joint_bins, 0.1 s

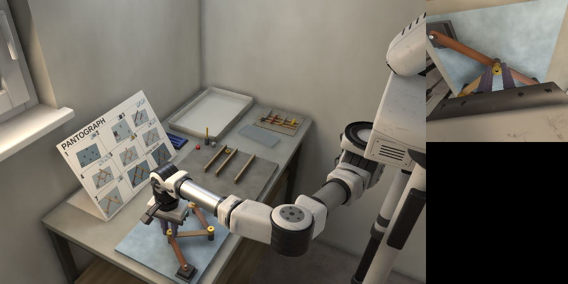R joints -81 96 95 93 85 84 71, 691 310 60, 1 0 -100, 99 12 1, 20. Torso joints 601. Camera 227 890 928, 39 -71 -59, -87 -48 1

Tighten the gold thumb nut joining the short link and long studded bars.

128 127 127 128 128 128 171 31 128
